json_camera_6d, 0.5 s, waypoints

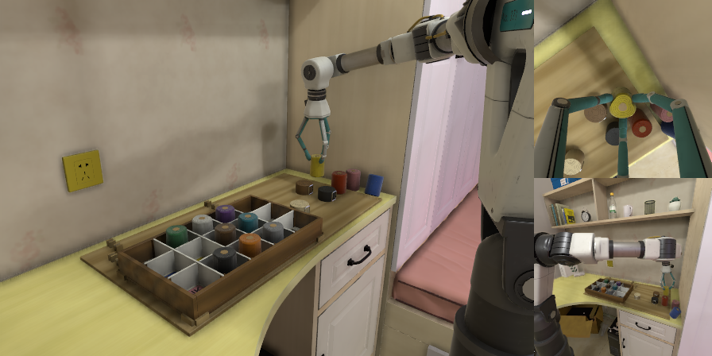R 173 -70 1329, 7 91 41, 97 4 -24, 39, tips 0 -27 199, 21 12 199, -23 13 199. Base. Camera 494, 0 -94 -34
{"arm": {"position": [0.173, -0.070, 1.329], "rotation": [0.236, -0.416, 0.878, 0.970, 0.039, -0.242], "gripper": 0.039, "thumb": [0.000, -0.027, 0.199], "index": [0.021, 0.012, 0.199], "middle": [-0.023, 0.013, 0.199]}, "base": [0.000, 0.000, 0.000]}

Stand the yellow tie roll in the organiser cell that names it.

{"arm": {"position": [0.173, -0.073, 1.328], "rotation": [0.235, -0.414, 0.879, 0.970, 0.037, -0.242], "gripper": 0.037, "thumb": [0.000, -0.026, 0.199], "index": [0.020, 0.012, 0.199], "middle": [-0.021, 0.012, 0.199]}, "base": [0.000, 0.000, 0.000]}
